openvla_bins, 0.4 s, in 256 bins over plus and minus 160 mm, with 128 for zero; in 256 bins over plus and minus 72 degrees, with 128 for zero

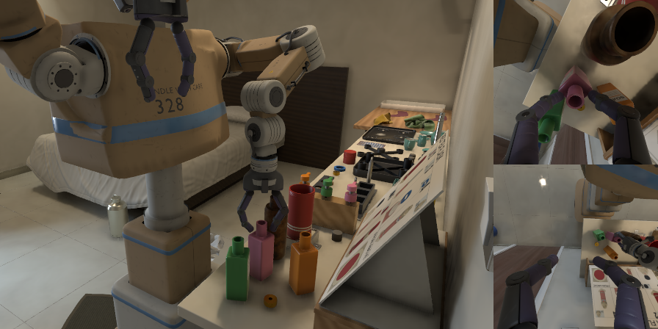R -122 -116 515, -1 94 33, 51 -28 81, 55, tips 0 -36 146, 0 35 147. L 36 148 805, -1 94 33, 100 -1 6, 38, tips 0 28 146, 0 -27 147. Base. Camera 544, 1 -94 -33

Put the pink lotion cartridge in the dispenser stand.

128 128 128 128 128 128 110 128 128 128 128 128 128 128 129 128 128 128 128 59 128 125 127 128 131 127 128 128 128
